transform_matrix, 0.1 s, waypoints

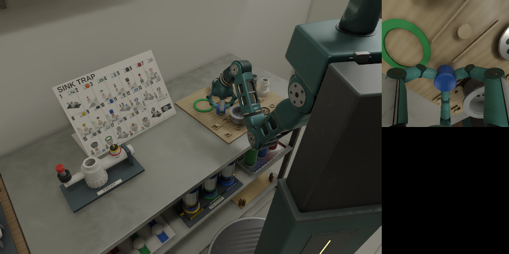R 482 136 29, 0 0 -100, -66 -75 0, 37, tips 0 -27 136, 23 13 136, -22 13 136. Base. Camera -426 358 783, 73 -7 -68, -11 -99 -2
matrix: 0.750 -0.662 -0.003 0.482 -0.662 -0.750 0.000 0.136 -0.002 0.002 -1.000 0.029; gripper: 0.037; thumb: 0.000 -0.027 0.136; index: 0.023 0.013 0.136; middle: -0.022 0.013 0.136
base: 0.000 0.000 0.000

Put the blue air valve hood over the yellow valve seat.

matrix: 0.882 -0.470 -0.002 0.470 -0.470 -0.882 -0.002 0.208 -0.001 0.003 -1.000 0.049; gripper: 0.022; thumb: 0.000 -0.023 0.134; index: 0.018 0.010 0.132; middle: -0.016 0.010 0.133
